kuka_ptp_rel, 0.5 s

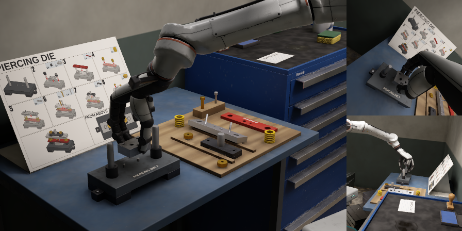R joints -54 11 98 -46 53 41, 485 464 111, 0 -1 -100, 97 26 -1, 40, tips 22 36 177, 34 97 178, 9 96 178, -14 61 79, -31 60 72. Torso joints 358. Base. Camera -554 966 645, 80 -47 -38, -51 -86 -1

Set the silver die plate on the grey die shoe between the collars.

PTP_REL {A1 -0.25, A2 0.96, A3 1.57, A4 -1.54, A5 -1.69, A6 4.06}
GRIP(24.7)
